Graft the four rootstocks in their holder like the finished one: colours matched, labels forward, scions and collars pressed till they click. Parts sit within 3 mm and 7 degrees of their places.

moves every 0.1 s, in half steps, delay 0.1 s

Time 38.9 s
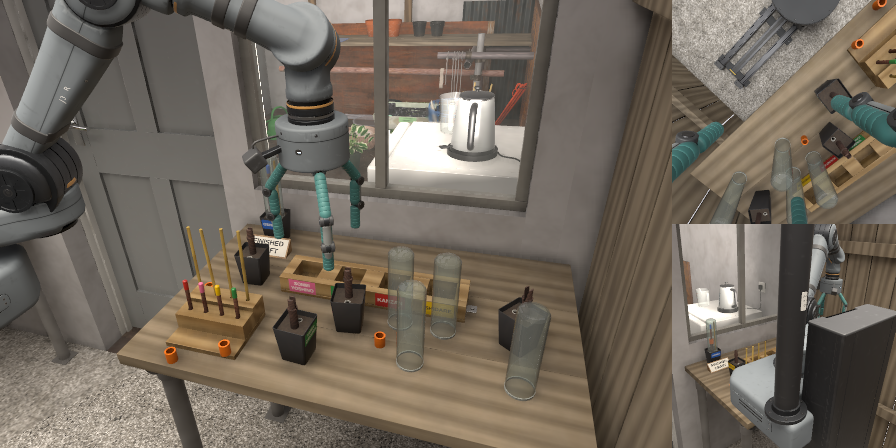C529 R492596406500600500406500534128e436502404

hold
B500497501
B500490504
B500481508
B500471512
B500461515
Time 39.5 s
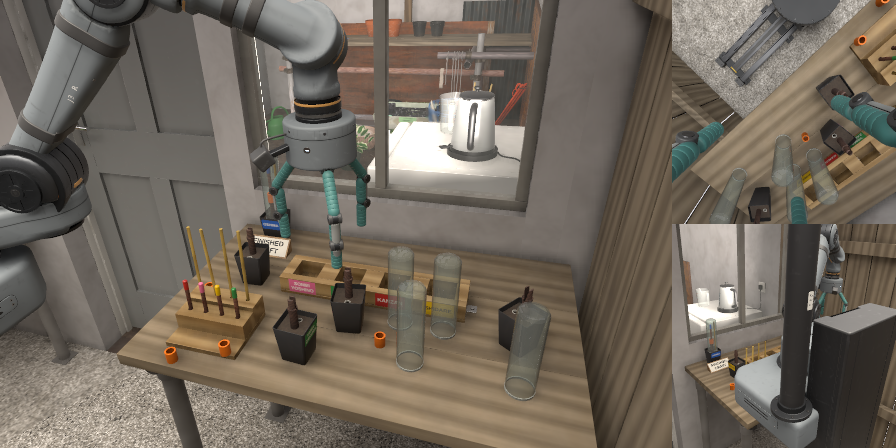C529 R496596406500600500405500532128e440502403

B500453518
B499447521
B498441523
B497436525
B495433526
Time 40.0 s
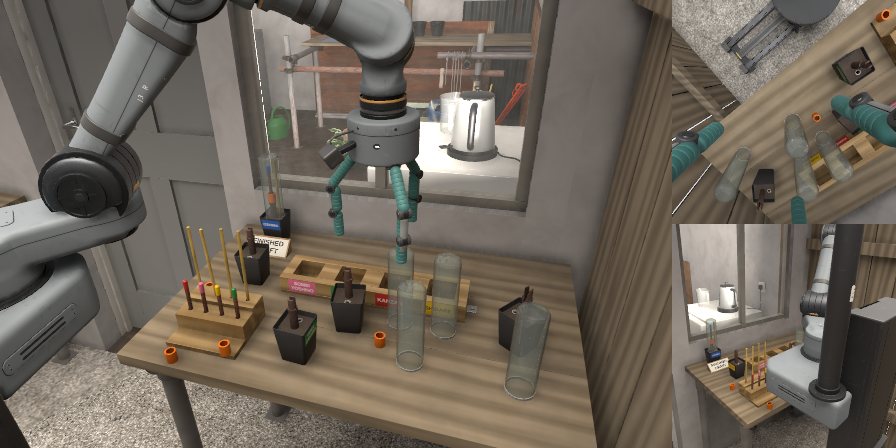C529 R519596407500600500403500525128e462502401

B493433527
B493432527
B492433527
B490437525
B489441524
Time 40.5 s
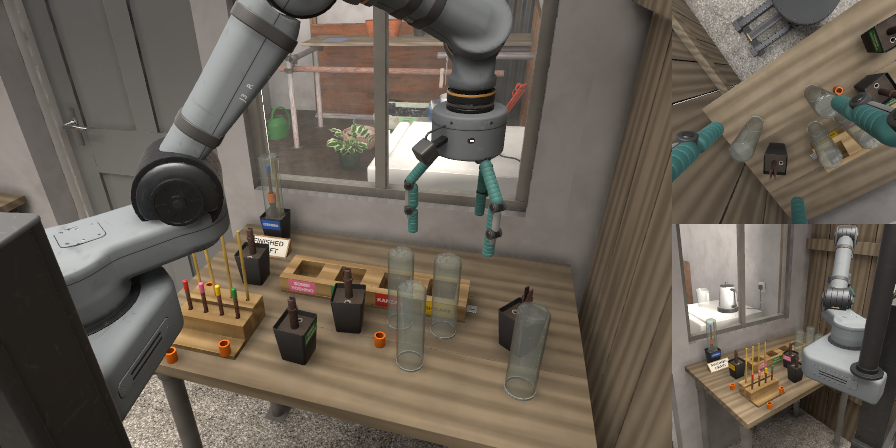C529 R549596409500600500401500515128e492502397

B489445522
B490453519
B491460516
B493469512
B495478509
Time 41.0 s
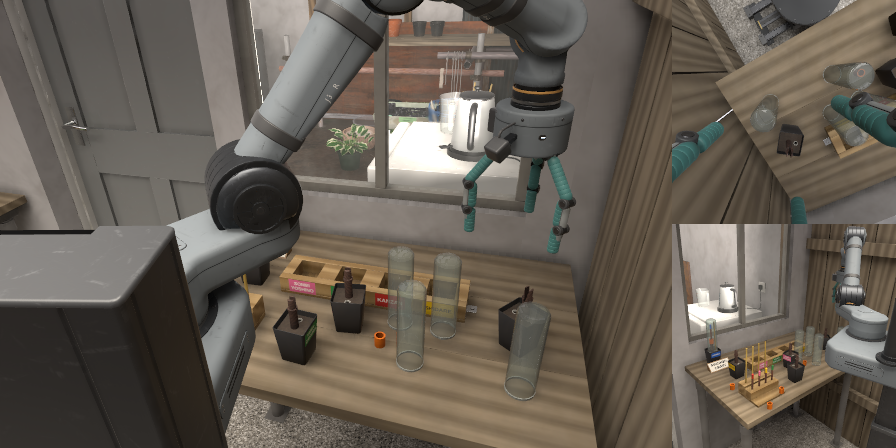C529 R570596409500600500400500508128e515502393

B497488505
hold
hold
hold
hold
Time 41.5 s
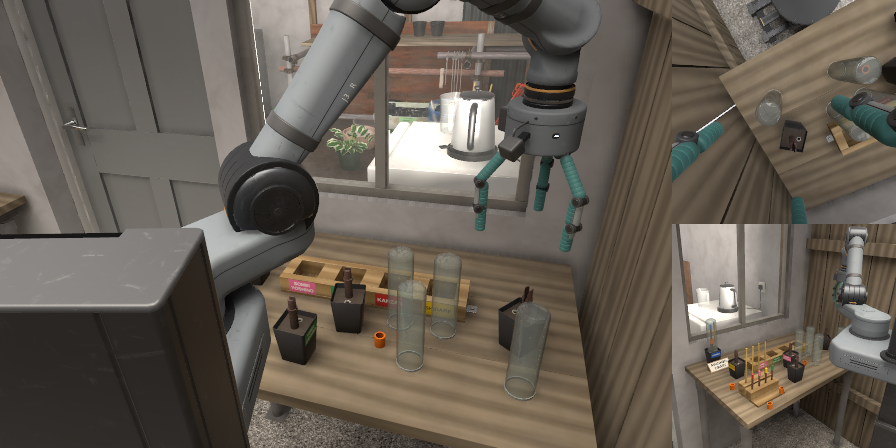C529 R572596409500600500400500507128e520502392

hold
hold
hold
R474510515
R449520532500502500472
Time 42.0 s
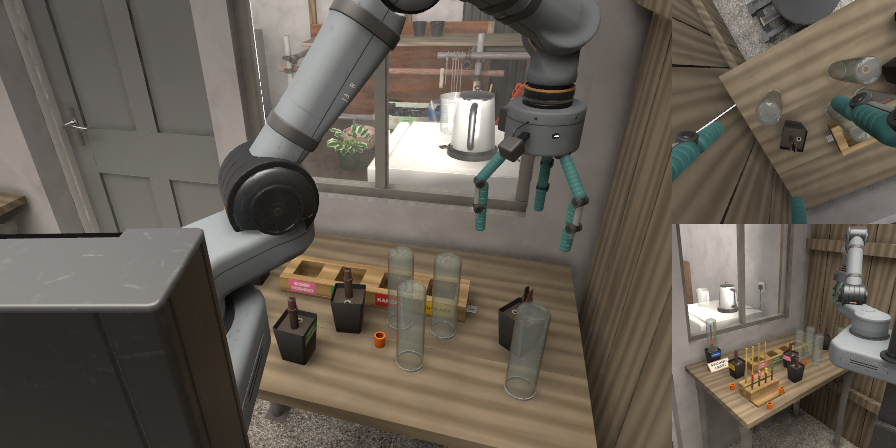C529 R572596409500600500400500507128e520502392

R421530551500504500500
R404536562500504500500
R397538567500504500500
R399538566500504500500
R398540564498504501500
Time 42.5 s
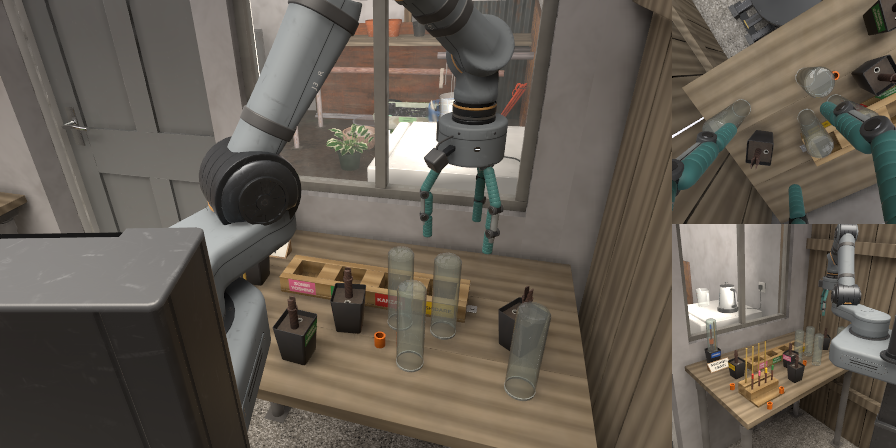C529 R549605425500600500401500510101e507498401

R398538564500506500500
R398542564
R399544563501504502500
R402550563501504502500
R405556561500504500500
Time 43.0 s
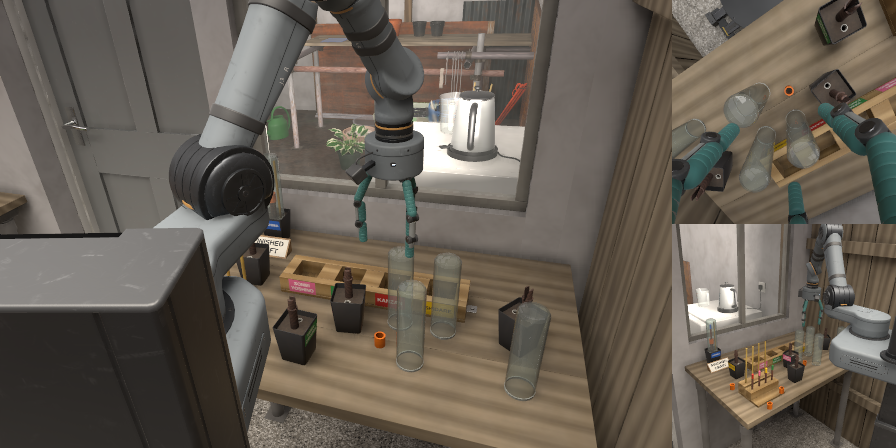C529 R522617442500600500401500515100e493499414

R413566555500504500500
R426570548
R452566530501502502500
R477554516
R494530505
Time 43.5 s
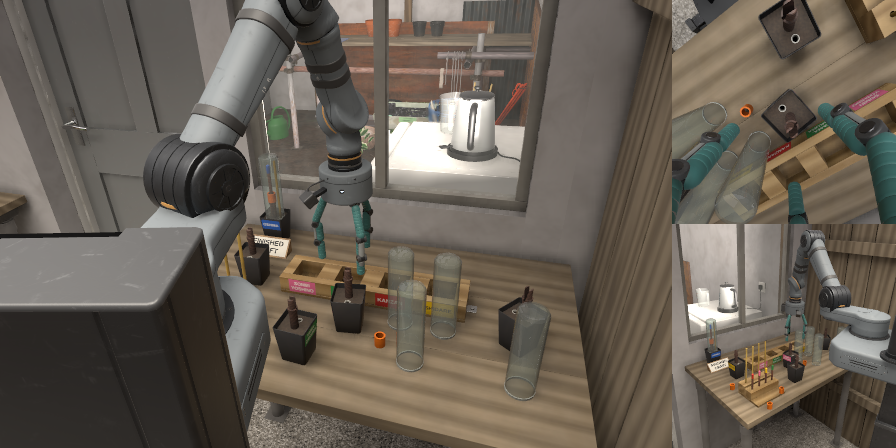C529 R503635454500600499402500517100e485508431

hold
hold
hold
R504518502
R507540502
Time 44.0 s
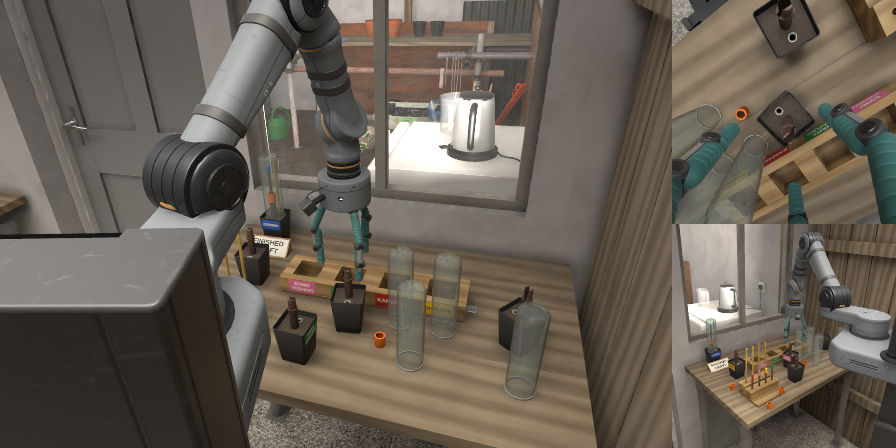C529 R503637455500600500401500517100e486511433

R506558501
R503566500
R500572500
R501570502
R500554500
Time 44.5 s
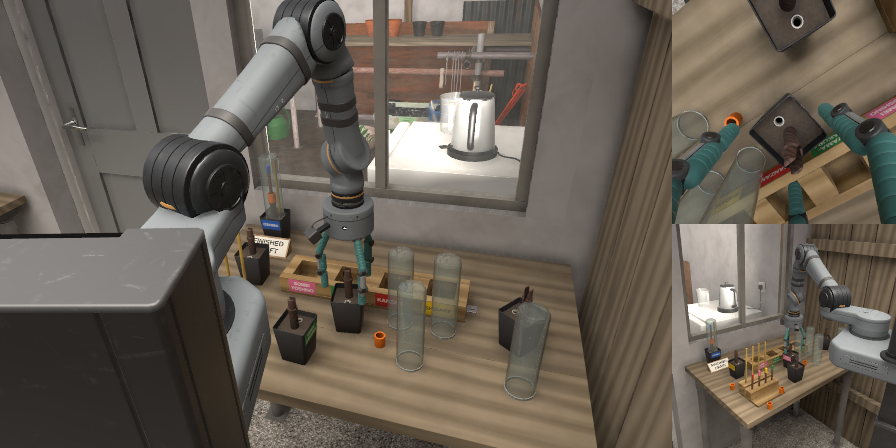C529 R503654455500600500402500517100e492523440

R500534500502500499478
R500516500
R500506500
hold
hold
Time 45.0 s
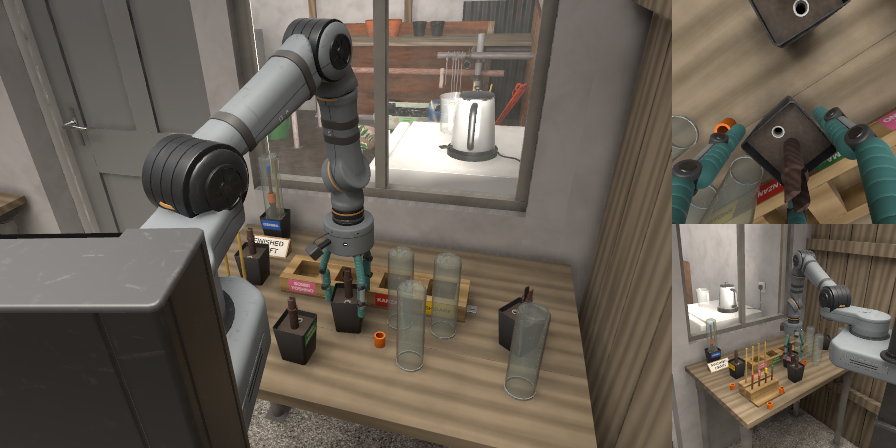C529 R504661455500600500402500517084e494530443

R500500500
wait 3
R498476504500496500500
R495450509500492500500
R486436524500478500500
R473434541500460500500
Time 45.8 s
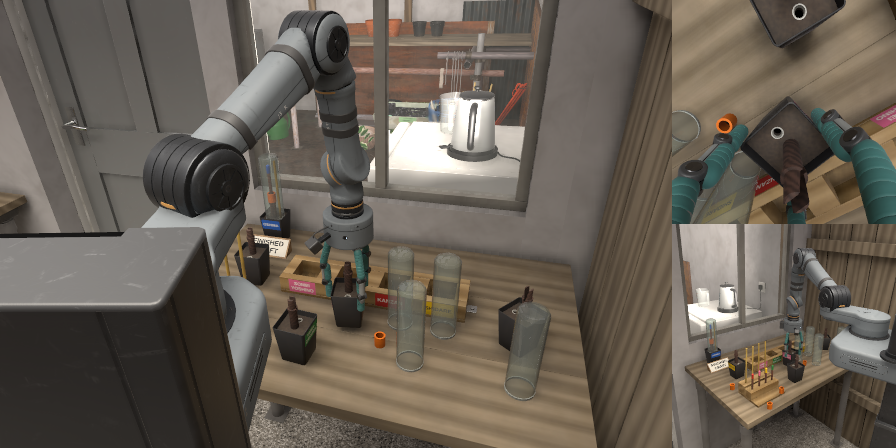C529 R503656456500600500401500515082e492526442

R465448560500446500500
R458464570500436500500
R455478576500432500500
R455484576503430500500
R456492574503432500500
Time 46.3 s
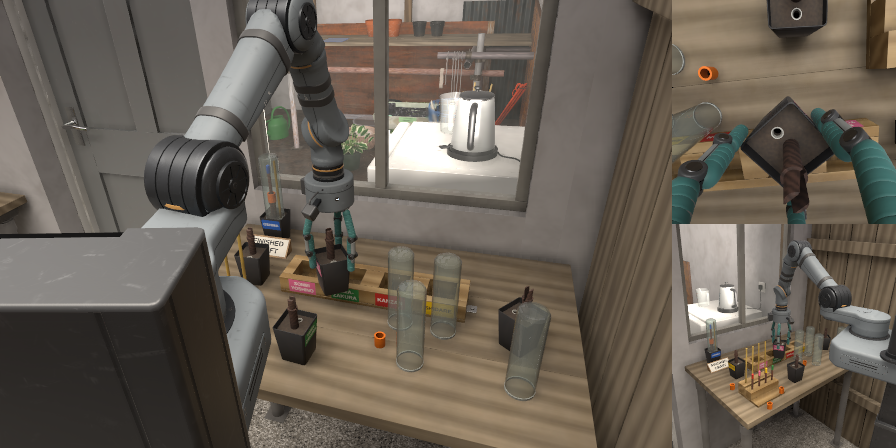C529 R494644472500600499407500464082e480519445

R456496574501430502500
R456500574501430502500
R456502574503434500500
R464502561503444500500
R473502546503456500500
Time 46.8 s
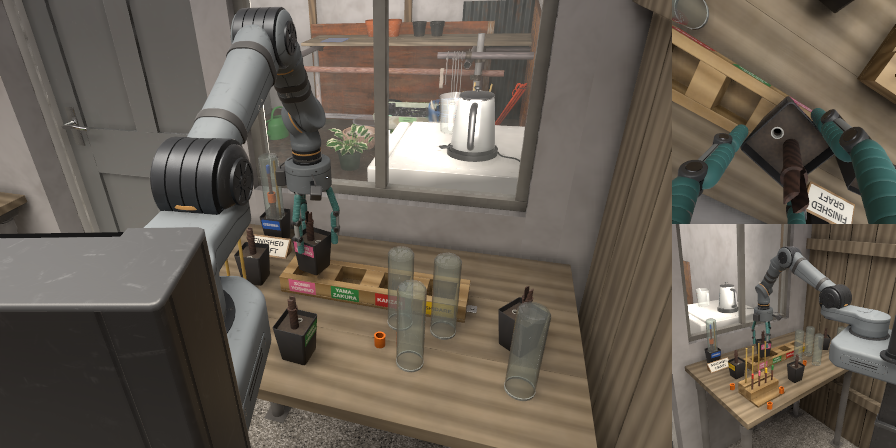C529 R482644492500600499448499415082e472527453

R487500525503476500500
R496498508
hold
hold
R502516499
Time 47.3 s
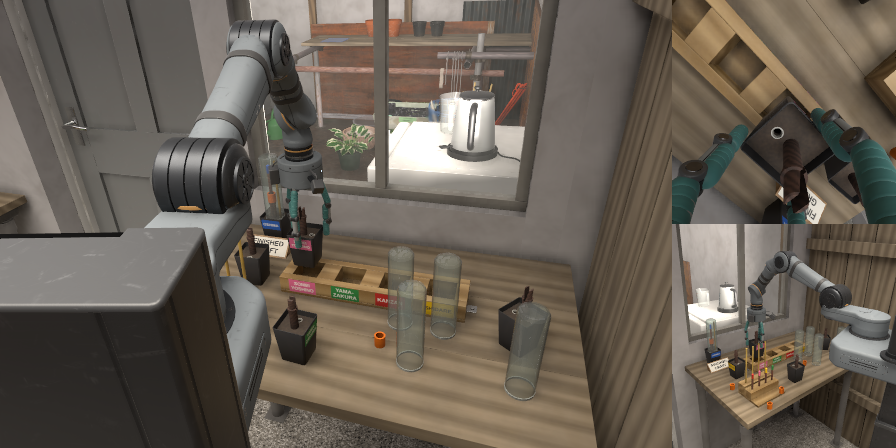C529 R478644498500600501466500406082e469531455

R503534500
R503544500
R503544500500498500500
R502542499
R501536502
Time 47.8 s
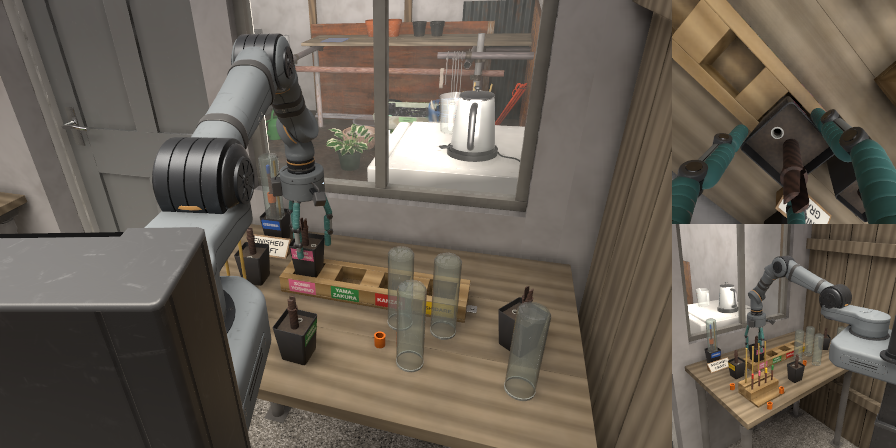C529 R479653498500600500467500406082e470537457

R503526500
R503516500
R503506500
hold
hold
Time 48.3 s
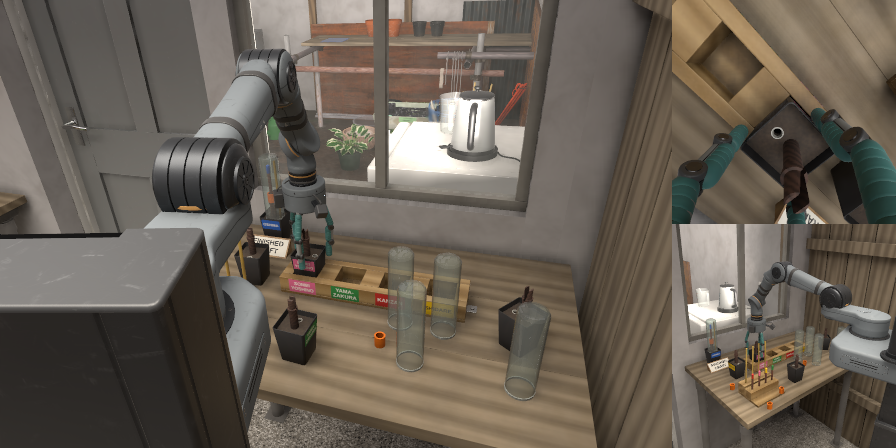C529 R479659498499600500467500406082e470543459

R501500502
hold
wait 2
R501502502500500500512
hold
hold
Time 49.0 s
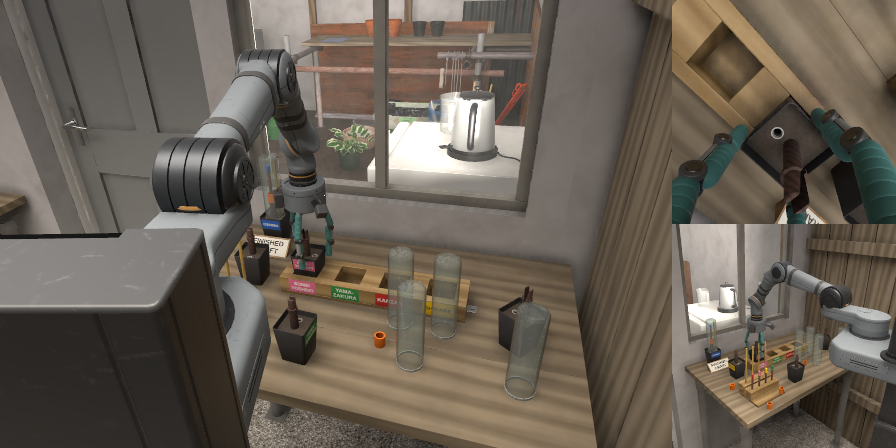C529 R479659498500600500467500406083e470543459

R500500500
R499498498
hold
R500490500
R502470499
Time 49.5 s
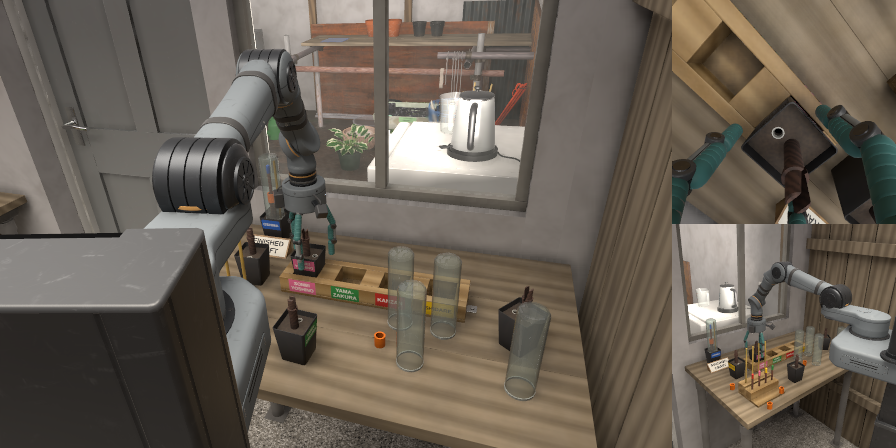C529 R479659498500600500467500406094e471543459

R501444494500500500506
R501422484500498500500
R500418470500494500500
R499428450499490498500
R498444428497486500500
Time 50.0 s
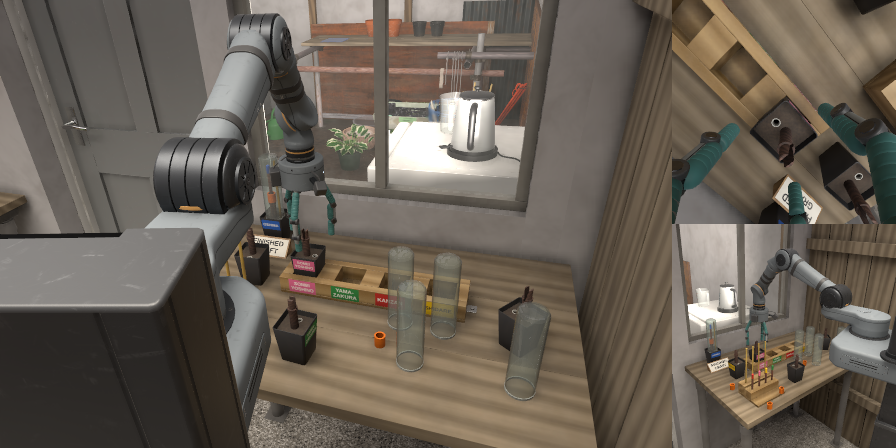C529 R479642494500600501470501405100e470528454

R494462408498480501500
R495476392498478501500
R495490385497478500500
R495502382497476500500
R494510381497474500500
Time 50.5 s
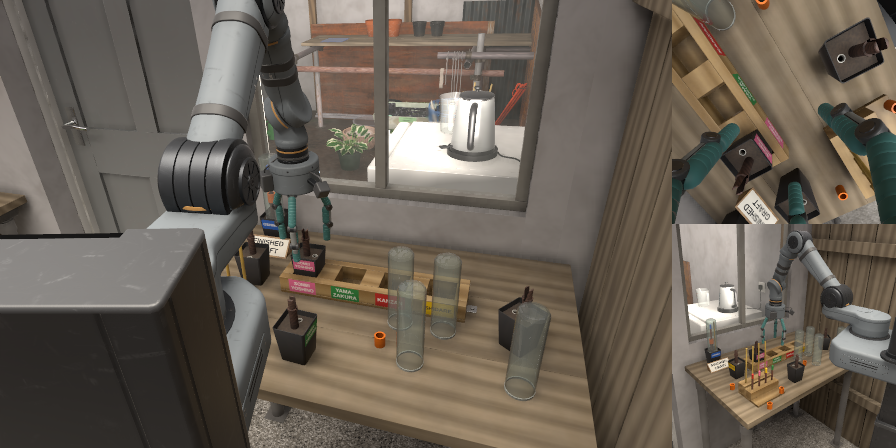C529 R478634467500600501488501401100e470509440

R495510395497478500500
R496506427496486501500
R498504456496492501500
R500504467497494500500
R500504467498494501500
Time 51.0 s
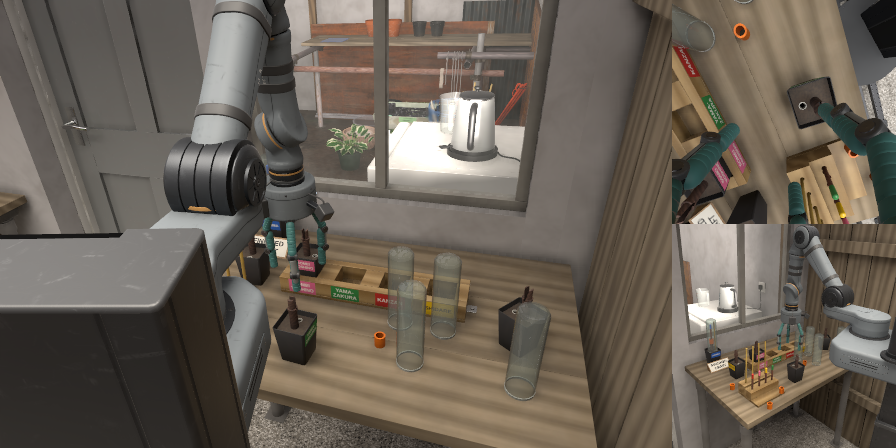C529 R477636447500600501504501400100e473504434

R498504468498494501500e496500498
R498504468500494500500e496500495
R497504464500492500500e483504475
R495502458500490500500e481502462
R497500454499490498500
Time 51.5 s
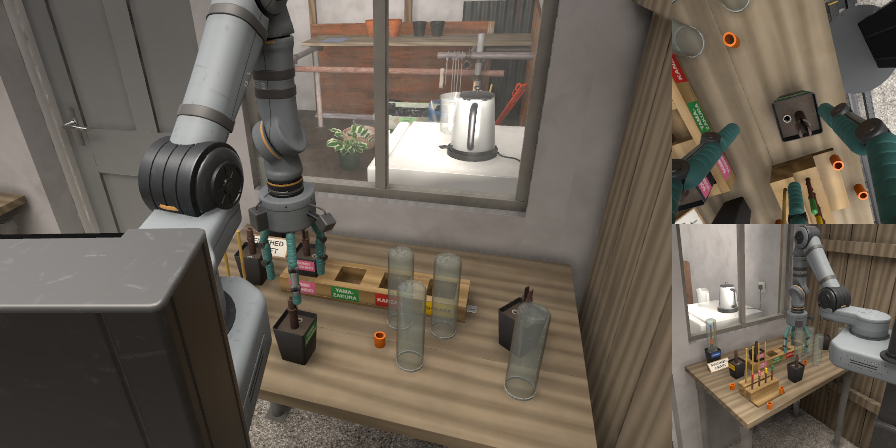C529 R476637438500600501510501400100e473505432

R501498466
hold
hold
hold
hold
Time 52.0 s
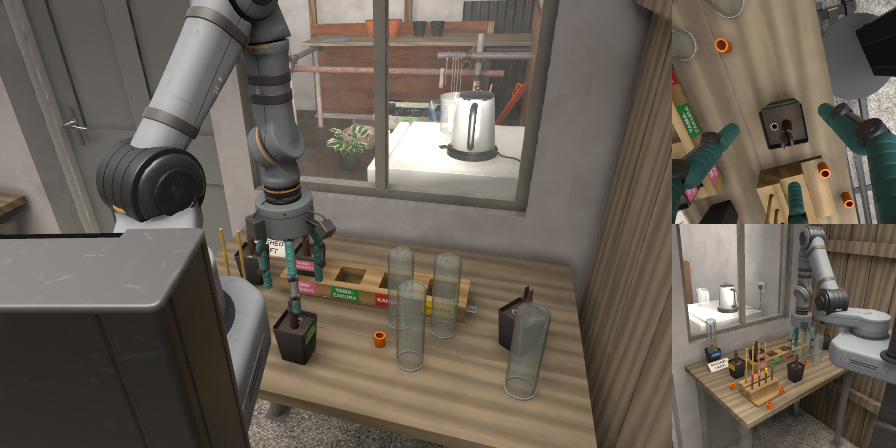C529 R476637433500600500513500401100e470505426

hold
hold
R501498502
hold
hold
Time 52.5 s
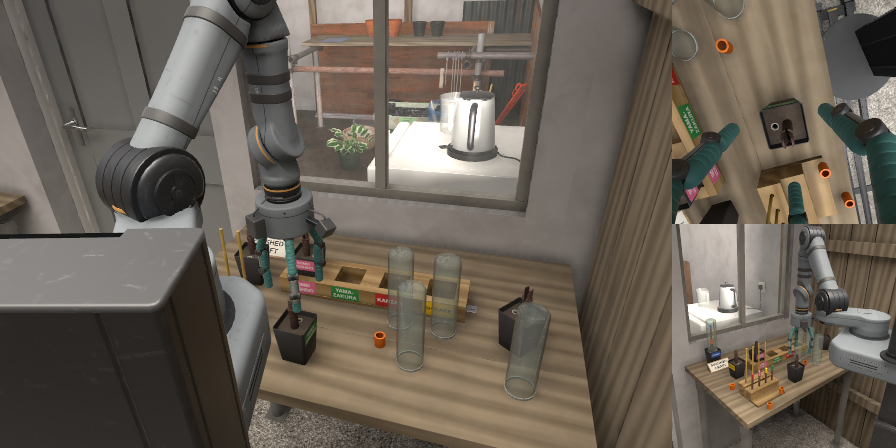C529 R476637433500600500513500401100e469505426

hold
R498520501
R497540502
R497556502
R500564500500500500500
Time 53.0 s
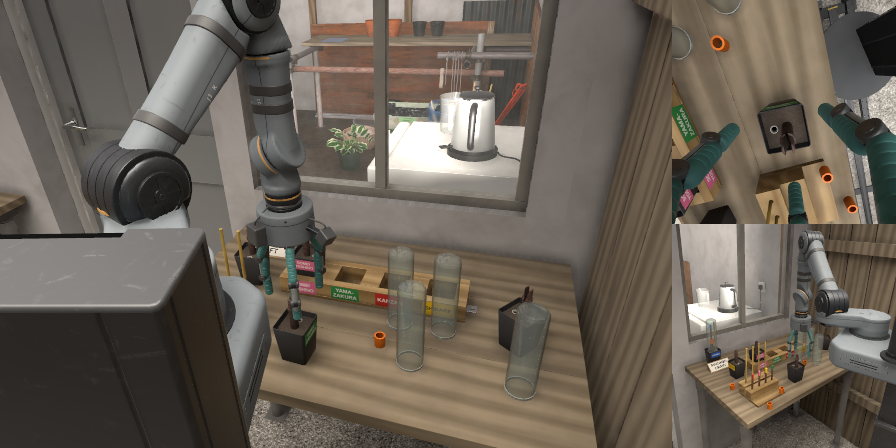C529 R476643433500600500513500401100e469509427

R502568499
R500568500
R500552500
R500532500502500499478
R501516502
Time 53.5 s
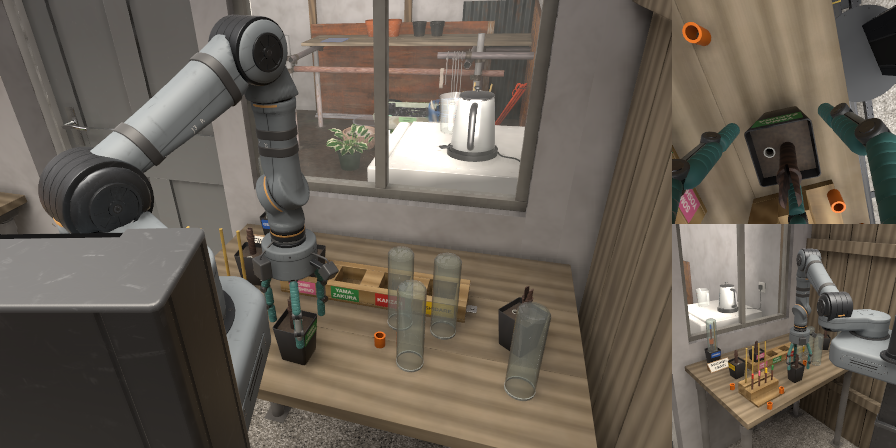C529 R476660433500600500513500401100e470526428

R501506502
hold
R498500501
hold
hold
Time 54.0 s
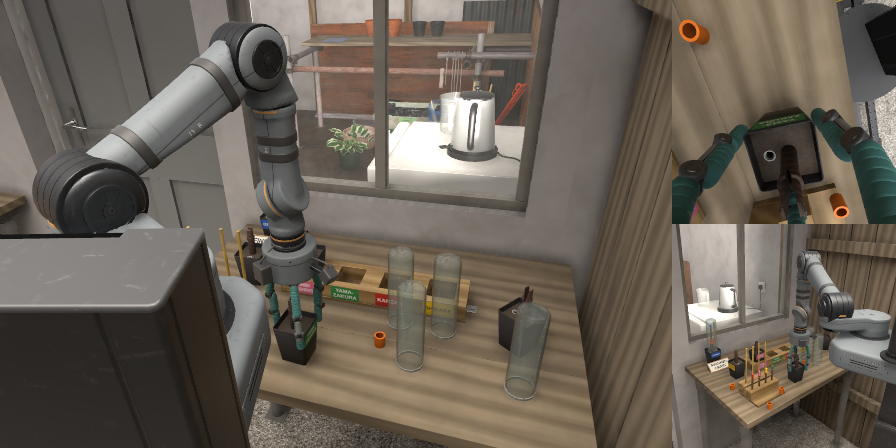C529 R476661433500600500513500401082e469529427

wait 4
R500502500
hold
hold
R502478506500504500500
R507454515500512500500
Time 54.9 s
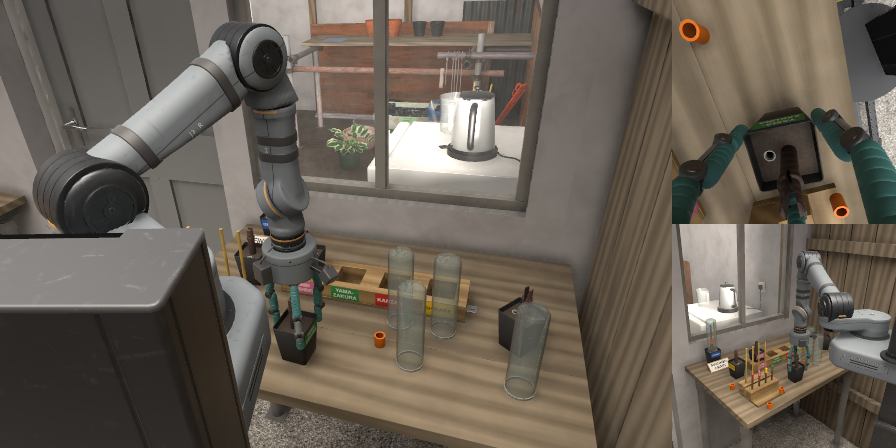C529 R476661433500600500513501401082e470529427

R516450531500522500500
R522458538498532501500
R523464543500536500500
R522474541501534502500
R519484538501532502500
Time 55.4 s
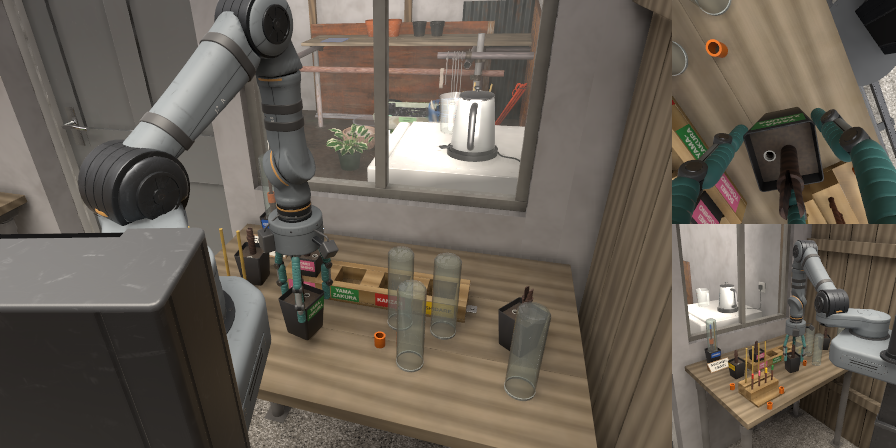C529 R480650442500600499491499400082e472517434

R523490536503534500500
R521492534503532500500
R520488542501536502500e517498512
R530486565500552500500e515502516
R542488584502566499500e509514515
